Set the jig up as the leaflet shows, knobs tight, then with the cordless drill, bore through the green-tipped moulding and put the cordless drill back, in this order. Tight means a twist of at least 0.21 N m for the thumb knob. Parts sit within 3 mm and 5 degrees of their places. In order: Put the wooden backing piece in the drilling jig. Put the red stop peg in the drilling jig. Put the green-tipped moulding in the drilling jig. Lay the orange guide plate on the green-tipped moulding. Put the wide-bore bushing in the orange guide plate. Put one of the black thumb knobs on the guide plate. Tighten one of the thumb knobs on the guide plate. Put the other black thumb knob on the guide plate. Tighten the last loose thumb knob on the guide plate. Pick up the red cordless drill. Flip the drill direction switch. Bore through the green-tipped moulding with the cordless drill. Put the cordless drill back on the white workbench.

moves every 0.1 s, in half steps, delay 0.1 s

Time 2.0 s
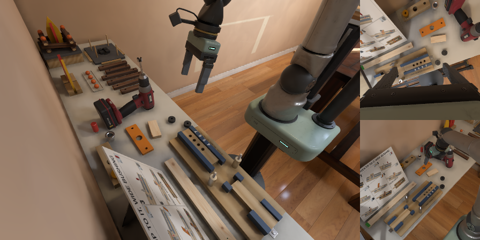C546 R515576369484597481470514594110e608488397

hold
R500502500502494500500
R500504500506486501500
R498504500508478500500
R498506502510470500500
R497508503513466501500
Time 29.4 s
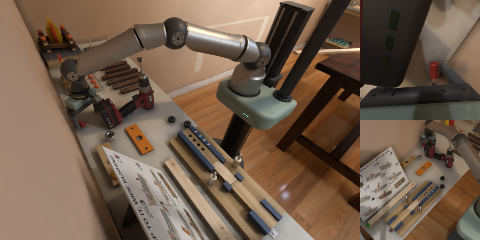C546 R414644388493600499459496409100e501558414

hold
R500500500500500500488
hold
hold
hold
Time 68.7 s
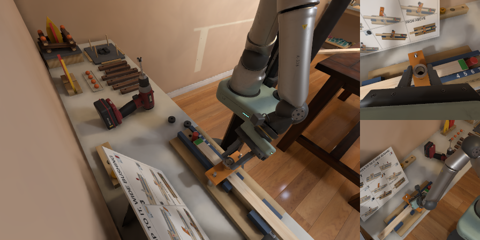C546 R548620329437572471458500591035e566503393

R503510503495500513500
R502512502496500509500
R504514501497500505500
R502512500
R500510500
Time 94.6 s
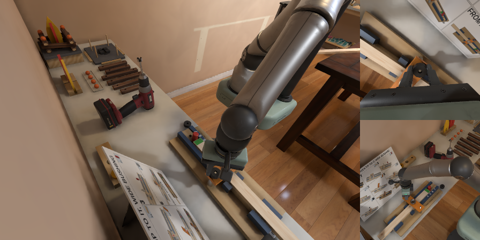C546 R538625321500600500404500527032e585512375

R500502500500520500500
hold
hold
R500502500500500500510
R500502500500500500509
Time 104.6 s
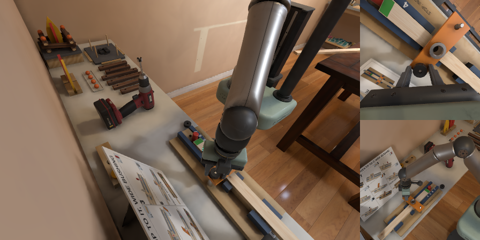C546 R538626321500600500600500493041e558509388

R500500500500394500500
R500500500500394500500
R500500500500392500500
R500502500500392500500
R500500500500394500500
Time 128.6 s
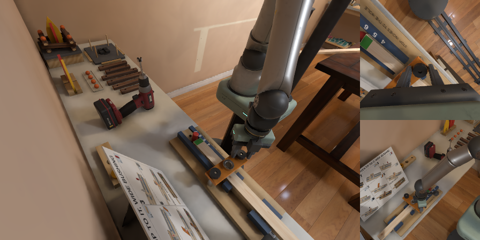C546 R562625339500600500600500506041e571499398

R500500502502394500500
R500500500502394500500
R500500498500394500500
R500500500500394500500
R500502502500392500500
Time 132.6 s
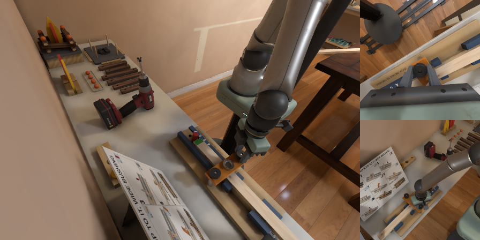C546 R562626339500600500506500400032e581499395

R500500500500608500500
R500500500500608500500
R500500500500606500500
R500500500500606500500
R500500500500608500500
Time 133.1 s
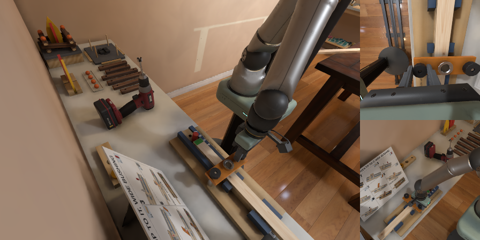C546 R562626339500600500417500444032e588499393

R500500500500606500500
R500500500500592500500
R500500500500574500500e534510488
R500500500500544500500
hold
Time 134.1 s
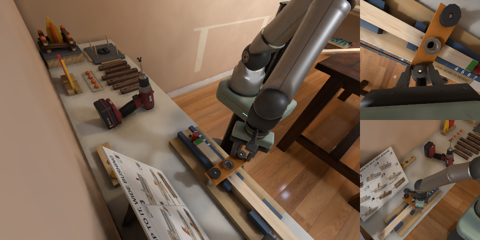C546 R562626339500600500408500539041e598501390

R500500500500494500500
R500500500500466500500
R500500500500436500500
R500500502500414500500
R500500500500400500500
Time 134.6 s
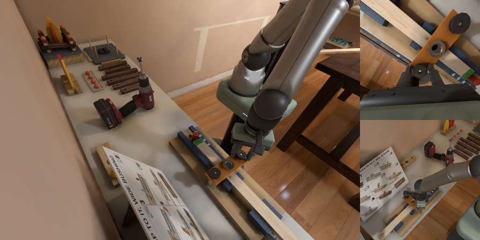C546 R562626339500600500401500513041e595501391

R500500500500394500500
R500500500500392500500
R500500500500392500500
R500500500500394500500
R500500500500394500500
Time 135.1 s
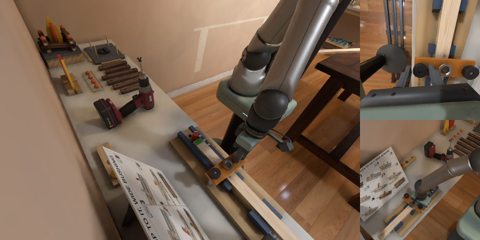C546 R562626339500600500437500423041e587499393

R500500500500394500500
R500500500500394500500
R500500500500392500500
R500500500500392500500
R500500500500394500500
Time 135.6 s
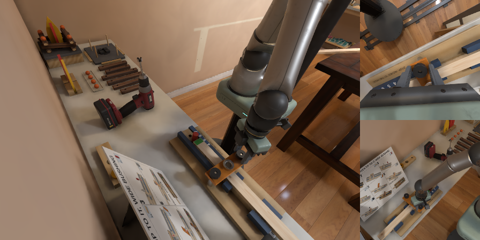C546 R562626339500600500535500406041e580499396

R500500500500394500500
R500500500500394500500
R500500500500394500500
R500500500500392500500
R500500500500392500500
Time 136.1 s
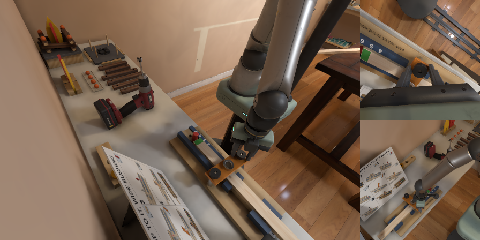C546 R562626339500600500598500482041e573499398

R500500500500394502500
R500500500500394502500
R500500500500394500500
R498500500500394500500
R500500500500392500500
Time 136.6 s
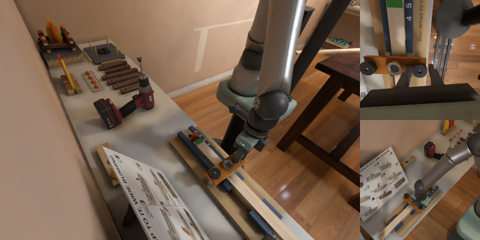C546 R562626339500600500565500576041e565500399

R500500500500392500500
R500500500500394500500
R500500502500394500500
R500502500500396500500e472508504
R500500500500406500500
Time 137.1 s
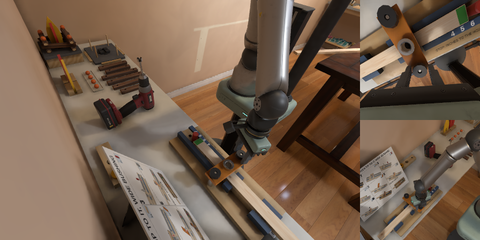C546 R562626339500600500467500594041e556502402

R500500500500424500500
R498500500500458500500
R500500500500486500500
R502500500
R500500500500502500482
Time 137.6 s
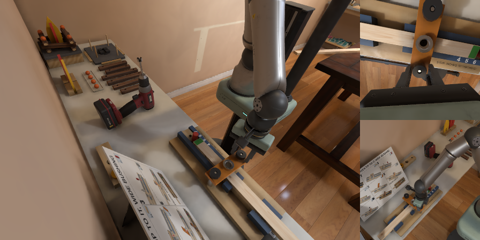C546 R562626339500600500421500562041e552503402

hold
R500500500
R500500500500500500500
R500500500500504500500
R500500500500532500500
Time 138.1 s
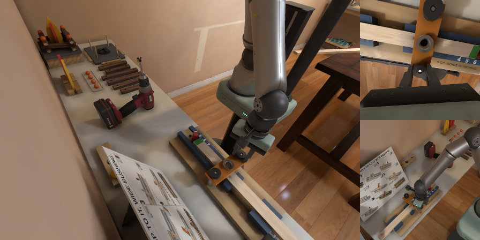C546 R562626339500600500422500562031e552503402

R500500500500564500500
R500500500500588500500
R500500500500602500500
R500500500500604500500
R500500500500606500500
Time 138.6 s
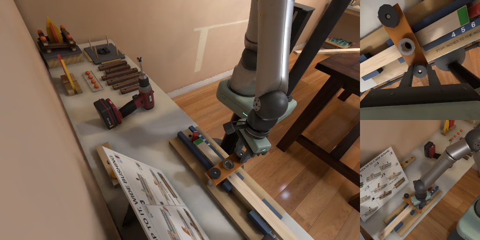C546 R562626339500600500485500599031e558501401

R500500500500608500500
R500500500500608500500
R500500500500606500500
R500500500500606500500
R500500500500606500500
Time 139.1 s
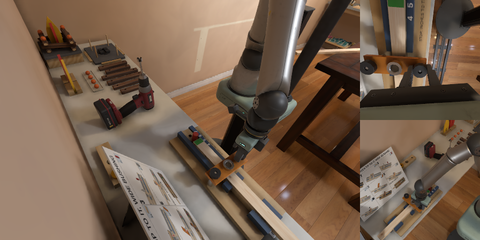C546 R562626339500600500578500563031e566499399

R500500500500606500500
R500500500500608500500
R500500500500608500500
R500500500500608500500
R500500500500606500500
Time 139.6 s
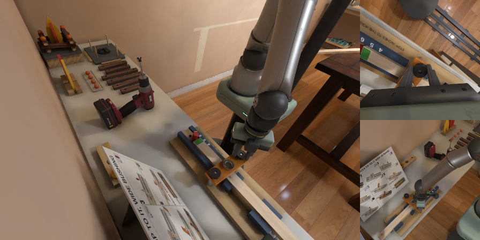C546 R562626339500600500593500464031e574499397

R500500500500606500500
R500500500500608500500
R500500500500608500500
R500500500500606500500
R500500500500606500500
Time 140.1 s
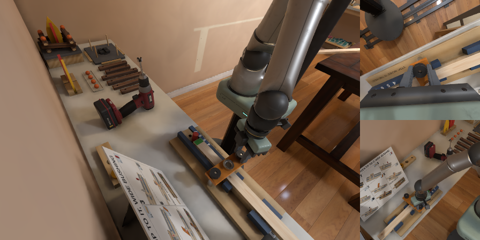C546 R562626339500600500516500401031e581499395

R500500500500608500500
R500500500500608500500
R500500500500606500500
R500500500500606500500
R500500500500608500500
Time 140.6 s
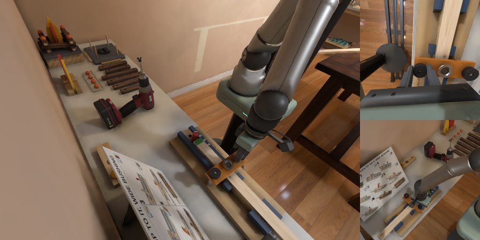C546 R562626339500600500423500436031e588499393

R500500500500608500500
R500500500500604500500
R500500500500592500500
R500500500500576500500e535510490
R500500500500544500500
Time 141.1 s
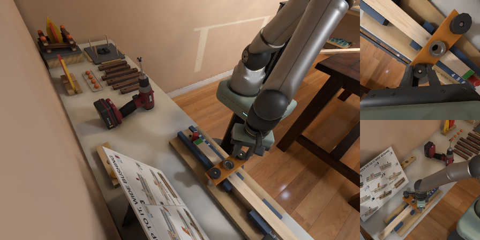C546 R562626339500600500404500526031e596501390

hold
hold
R500500500500500500510
hold
hold
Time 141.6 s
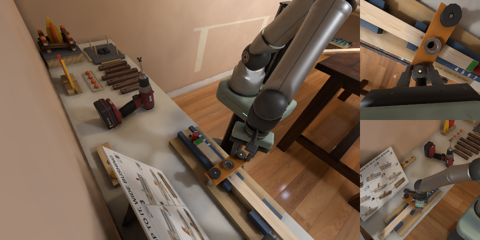C546 R562626339500600500408500538041e599502390

hold
R500500500500494500500
R500500500500470500500
R500500500500442500500
R500500500500416500500
R500500500500400500500
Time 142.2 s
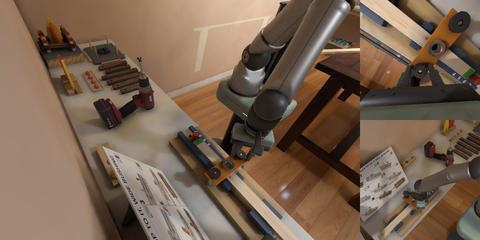C546 R562626339500600500401500516041e597501390

R500500500500394500500
R500500500500394500500
R500500500500394500500
R500500502500394500500
R500500502500394500500
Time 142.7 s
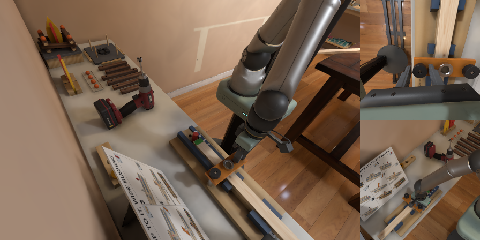C546 R562626339500600500434500425041e589500393

R500500500500392500500
R500500498500392500500
R500500500500394500500
R500500500500394500500
R500500500502394500500
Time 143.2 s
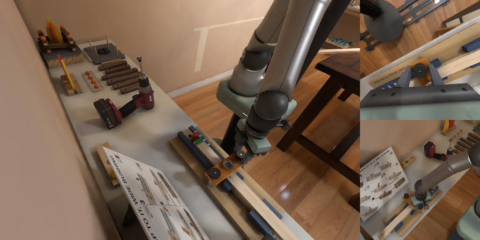C546 R562626339500600500532500405041e581499395

R500500500502392500500
R500500500500392500500
R498500500500394500500
R500500500500394500500
R500500500500392500500
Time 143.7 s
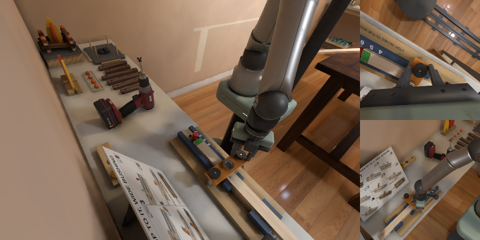C546 R562626339500600500598500480041e574499397

R500500500500394500500
R500500500500394500500
R500500500500394500500
R500500502500394500500
R500500500500392500500
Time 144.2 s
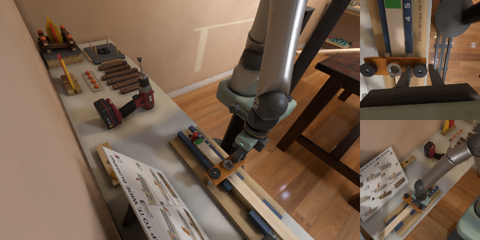C546 R562626339500600500567500574041e566500399

R500500500500392500500
R500500500500394500500e476506503
R500500500500394500500
R500500500500394500500
R498502500500394500500
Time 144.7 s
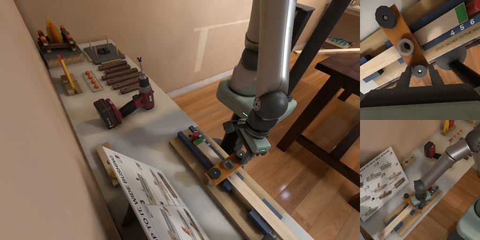C546 R562626339500600500469500595041e558501401

R500500500500396500500
R500500500500410500500
R500500500500430500500
R500500500500460500500
R500500500
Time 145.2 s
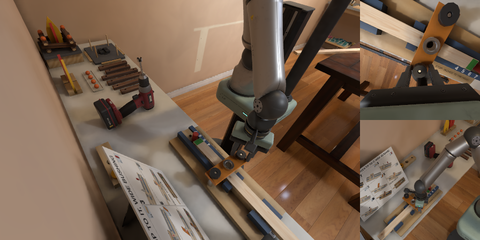C546 R562626339500600500407500536041e549504403

hold
R500500500500500500482
R500500500
hold
hold
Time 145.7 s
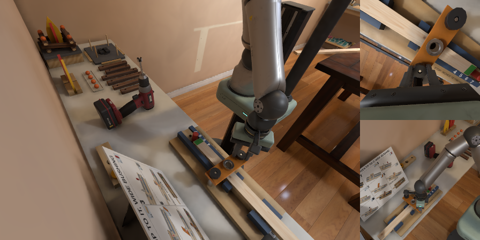C546 R562626339500600500404500530031e549505403

R500500500500508500500
R500500500500544500500
R500500500500582500500
R500500500500600500500
R500500500500604500500
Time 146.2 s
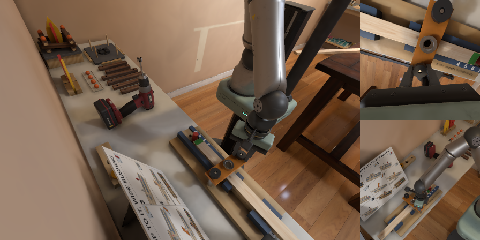C546 R562626339500600500420500559031e552503402

R500500500500606500500
R500500500500608500500
R500500500500608500500
R500500500500606500500
R500500500500606500500
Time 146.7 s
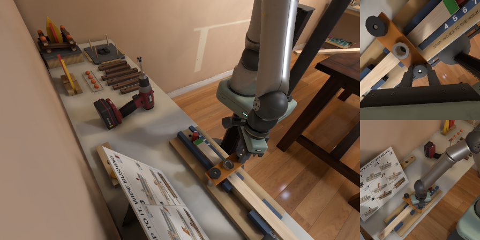C546 R562626339500600500510500599031e562501400

R500500500500608500500
R500500500500608500500
R500500500500606500500
R500500500500606500500
R500500500500608500500
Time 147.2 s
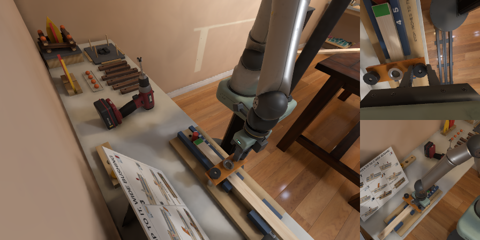C546 R562626339500600500591500542031e569499398

R500500500500606500500
R500500500500598500500
R500500500500560500500
R500500500500520500500
hold
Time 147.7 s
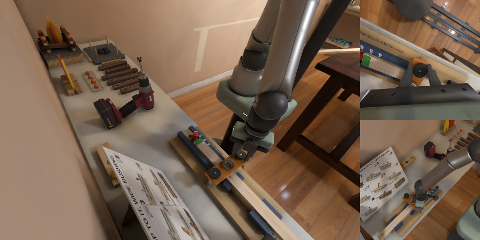C546 R562626339500600500592500460033e575499396

hold
R500500500500546500500
R500500500500582500500
R500500500500558500500
hold
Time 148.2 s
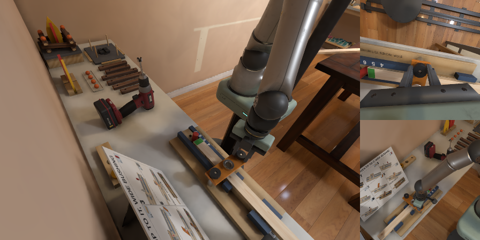C546 R562626339500600500574500433032e578499396

hold
R500500500500504500500
hold
R500500500500504500510
R500500500500504500508
hold
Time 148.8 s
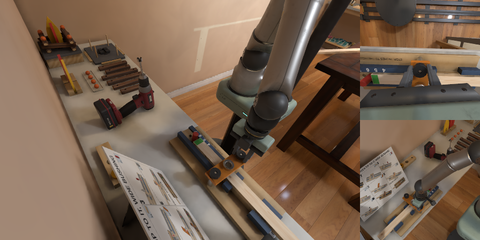C546 R562626339500600500568500427042e578499396

hold
R500496500
R498476500
R493456506502498502500
R468450522509494510500
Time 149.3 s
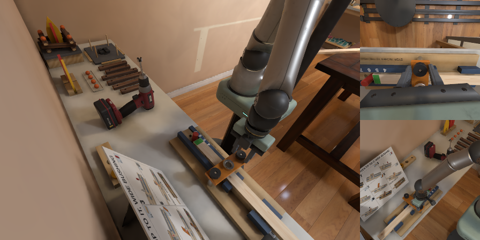C546 R562624339500600500567500426040e579498397

R443454538515492519509
R425462548519490522500
R416468554522488524508
R414478557522488526500
R415486558520488526508
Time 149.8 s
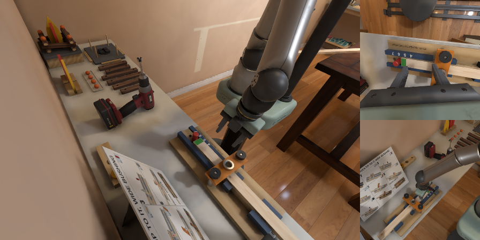C546 R546612349483598513571521433057e580494405

R415494558520490526500
R417500560521490528508
R420508561521488528500
R422514561522488526507
R424520561522488526500e499518461
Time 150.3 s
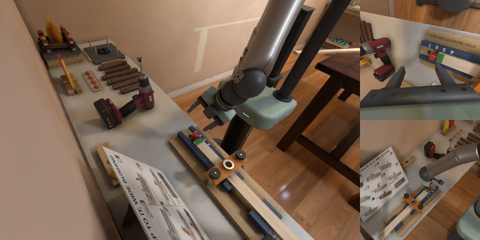C546 R522611366457586527568551448073e579495404

R426524560520488526500
R426526560520490526500
R421530559520490526500
R423534559520488526500
R425534558520488526500
